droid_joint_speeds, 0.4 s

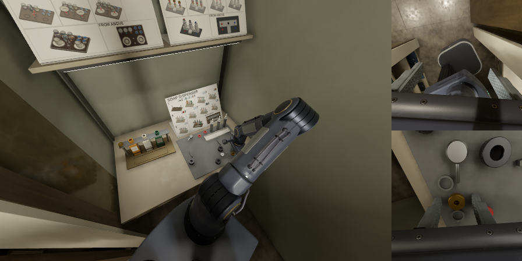R joints 101 36 38 107 -53 35 -89, 174 -565 27, 0 1 -100, 85 -52 0, 50. L joints 6 -33 -12 112 -26 94 35, 168 385 390, 0 0 -100, 82 -57 0, 110. Torso joints 587. Base. Head -45 48. Camera 25 -57 779, 47 -47 -75, -71 -70 0

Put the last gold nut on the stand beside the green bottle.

[0.00, 0.00, 0.00, 0.00, 0.01, 0.01, 0.00, 1.00, 0.00, 0.00, 0.00, 0.00, 0.00, 0.00, 0.00, 0.00, 0.000, 0.000, 0.000, 0.000, 0.00, 0.00]
